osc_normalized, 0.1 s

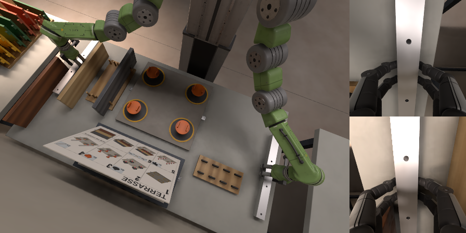R 271 -666 822, 0 0 -100, 0 100 0, 35, tips 19 -26 147, 18 25 147, -18 25 146, -18 -26 147. L 436 556 824, 1 0 -100, -1 100 0, 35, tips 18 25 147, 18 -26 146, -18 -26 147, -18 25 146. Base. Camera 643 67 1691, -33 -8 -94, -39 92 6

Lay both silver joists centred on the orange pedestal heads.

[0.000, -0.001, 0.025, 0.000, 0.000, 0.000, 0.70, 0.000, 0.025, -0.017, 0.000, -0.035, -0.025, 0.000, -0.031, -0.026, 0.000, 0.032, -0.027, 0.000, 0.002, 0.016, 0.000, 0.000, 0.000, 0.70, 0.000, -0.024, -0.014, 0.000, 0.030, -0.021, 0.000, 0.030, -0.024, 0.000, -0.030, -0.024, 0.000, 0.000, 0.000]
